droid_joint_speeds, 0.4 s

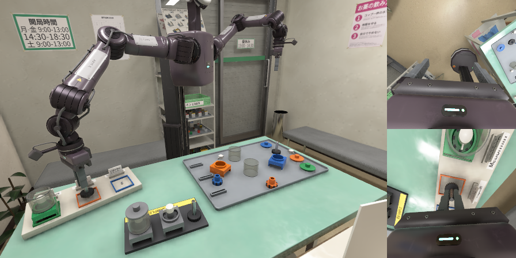R joints 76 127 -126 65 -48 27 -41, -88 -727 87, 0 0 -100, -97 25 0, 11. L joints 144 42 -137 99 -80 36 134, 483 284 376, 0 0 -100, 0 -100 0, 110. Torso joints 845. Base. Camera 465 -1060 452, -37 86 -35, 93 38 -5

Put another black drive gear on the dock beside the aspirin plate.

[0.02, -0.02, -0.03, -0.02, 0.01, 0.01, 0.00, 0.94, 0.00, 0.00, 0.00, 0.00, 0.00, 0.00, 0.00, 0.00, 0.000, 0.000, 0.000, 0.000]
